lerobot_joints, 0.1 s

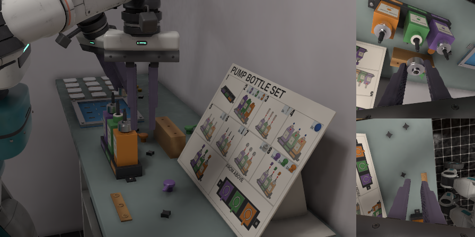R joints 129 65 -107 110 -69 102 -37, 390 -320 229, 0 0 -100, -99 14 0, 21. L joints 128 4 -101 110 -75 90 136, 377 20 205, 37 26 -89, -59 81 -1, 35. Torso joints 327. Base. Camera 307 -1092 509, 18 93 -33, 98 -18 2
{"right_j1.pos": 128.8, "right_j2.pos": 64.7, "right_j3.pos": -107.2, "right_j4.pos": 110.1, "right_j5.pos": -68.7, "right_j6.pos": 101.6, "right_j7.pos": -37.1, "right_grip.pos": 17, "left_j1.pos": 128.3, "left_j2.pos": 3.6, "left_j3.pos": -101.5, "left_j4.pos": 109.6, "left_j5.pos": -74.9, "left_j6.pos": 90.1, "left_j7.pos": 135.7, "left_grip.pos": 27, "t1.pos": 326.9, "forward.pos": 0.0, "left.pos": 0.0, "turn_left.pos": 0.0}

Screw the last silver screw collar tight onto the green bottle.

{"right_j1.pos": 128.8, "right_j2.pos": 64.7, "right_j3.pos": -107.2, "right_j4.pos": 110.1, "right_j5.pos": -68.7, "right_j6.pos": 101.6, "right_j7.pos": -37.1, "right_grip.pos": 17, "left_j1.pos": 128.5, "left_j2.pos": 1.2, "left_j3.pos": -100.8, "left_j4.pos": 109.3, "left_j5.pos": -72.1, "left_j6.pos": 90.8, "left_j7.pos": 141.2, "left_grip.pos": 19, "t1.pos": 326.9, "forward.pos": -0.2, "left.pos": 0.0, "turn_left.pos": 0.0}
